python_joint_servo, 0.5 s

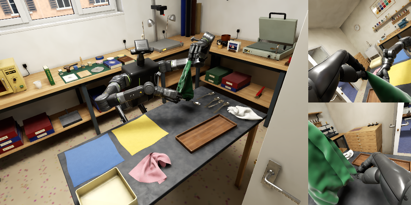R joints 105 46 -78 107 85 -38 73, 547 -16 187, -6 79 -61, 98 16 12, 0, tips 13 43 125, 22 49 125, 5 50 125, -12 48 122, -28 49 109. L joints 112 38 -48 75 125 -70 -24, 521 102 405, 16 -63 -76, -19 74 -65, 0, tips 17 -40 125, 23 -52 126, 6 -47 125, -13 -47 122, -27 -49 109. Torso joints 176. Base. Camera 1319 -738 823, -70 46 -54, 59 80 -8
right.servo_j([1.824, 0.805, -1.366, 1.864, 1.480, -0.671, 1.275])
right.gripper.move(0.000)
right.move_thumb(0.013, 0.043, 0.125)
right.move_index(0.022, 0.049, 0.125)
right.move_middle(0.005, 0.050, 0.125)
right.move_ring(-0.012, 0.048, 0.122)
right.move_little(-0.028, 0.049, 0.109)
left.servo_j([1.958, 0.662, -0.839, 1.306, 2.181, -1.230, -0.414])
left.gripper.move(0.000)
left.move_thumb(0.017, -0.040, 0.125)
left.move_index(0.023, -0.052, 0.126)
left.move_middle(0.006, -0.047, 0.125)
left.move_ring(-0.013, -0.047, 0.122)
left.move_little(-0.027, -0.049, 0.109)
torso.move(0.176)
base.move(0.000, 0.000, 0.000)

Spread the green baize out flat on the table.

right.servo_j([1.961, 0.874, -1.371, 1.863, 1.505, -0.828, 1.112])
right.move_thumb(0.019, 0.079, 0.106)
right.move_index(0.019, 0.029, 0.115)
right.move_middle(0.005, 0.040, 0.120)
right.move_ring(-0.012, 0.047, 0.122)
right.move_little(-0.028, 0.050, 0.109)
left.servo_j([2.032, 0.810, -0.998, 1.554, 1.907, -1.051, -0.055])
left.move_thumb(0.020, -0.078, 0.105)
left.move_index(0.018, -0.030, 0.116)
left.move_middle(0.005, -0.038, 0.120)
left.move_ring(-0.013, -0.048, 0.122)
left.move_little(-0.027, -0.050, 0.109)
